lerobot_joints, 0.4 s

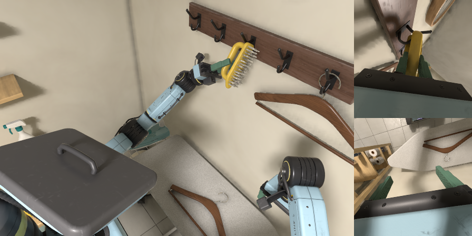R joints 113 39 -81 82 -74 115 -132, 466 -239 1379, 0 0 -100, 0 100 0, 110. L joints 82 22 -28 55 -35 41 -32, 651 169 1613, 37 -71 59, -86 -2 52, 25. Torso joints 444. Camera 53 -340 2048, 43 60 -67, 80 -60 -2
{"right_j1.pos": 113.2, "right_j2.pos": 38.6, "right_j3.pos": -81.1, "right_j4.pos": 81.6, "right_j5.pos": -74.1, "right_j6.pos": 115.2, "right_j7.pos": -132.0, "right_grip.pos": 100, "left_j1.pos": 81.8, "left_j2.pos": 21.6, "left_j3.pos": -28.2, "left_j4.pos": 54.6, "left_j5.pos": -34.9, "left_j6.pos": 40.9, "left_j7.pos": -31.8, "left_grip.pos": 23, "t1.pos": 444.4}

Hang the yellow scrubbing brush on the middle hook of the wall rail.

{"right_j1.pos": 113.2, "right_j2.pos": 38.6, "right_j3.pos": -81.1, "right_j4.pos": 81.6, "right_j5.pos": -74.1, "right_j6.pos": 115.2, "right_j7.pos": -132.0, "right_grip.pos": 100, "left_j1.pos": 83.0, "left_j2.pos": 19.1, "left_j3.pos": -27.1, "left_j4.pos": 48.2, "left_j5.pos": -34.5, "left_j6.pos": 44.4, "left_j7.pos": -35.3, "left_grip.pos": 0, "t1.pos": 444.4}
